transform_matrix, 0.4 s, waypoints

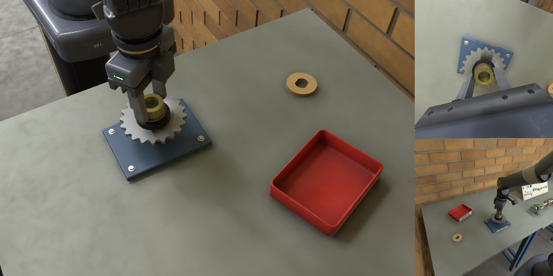R 474 -52 978, -1 1 -100, -48 88 1, 45. Camera 946 -237 1522, -52 32 -79, 54 84 -2
matrix: -0.877 -0.481 -0.007 0.474 -0.481 0.877 0.009 -0.052 0.002 0.012 -1.000 0.978; gripper: 0.045

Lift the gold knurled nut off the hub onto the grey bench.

matrix: -0.877 -0.481 -0.008 0.474 -0.481 0.877 0.009 -0.051 0.002 0.012 -1.000 0.978; gripper: 0.003
